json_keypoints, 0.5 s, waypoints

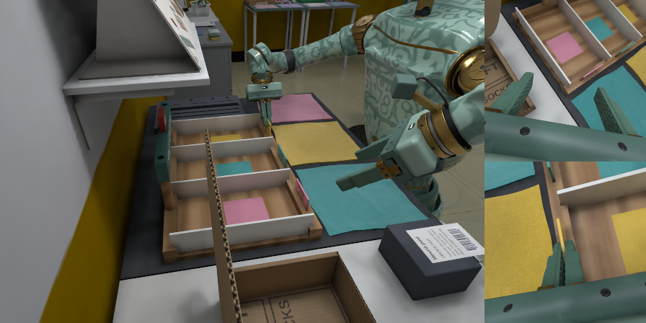R 528 -80 75, 2 57 -82, 100 -5 -1, 3. L 533 404 234, 47 -52 -71, -74 -67 1, 83. Base. Camera 800 751 522, -18 -80 -57, -97 23 -1
{"right": {"points": [525.3, -148.5, 172.8, 516.3, -79.1, 74.7, 539.4, -80.3, 74.5]}, "left": {"points": [476.5, 467.1, 319.0, 494.6, 369.7, 233.9, 570.9, 439.0, 233.2]}, "base": [0.0, 0.0, 0.000]}

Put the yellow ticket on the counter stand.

{"right": {"points": [524.8, -149.5, 165.5, 518.0, -79.7, 67.6, 538.0, -80.8, 67.5]}, "left": {"points": [476.8, 467.1, 319.3, 494.9, 369.6, 234.1, 571.2, 439.0, 233.4]}, "base": [-0.1, -0.5, -0.001]}
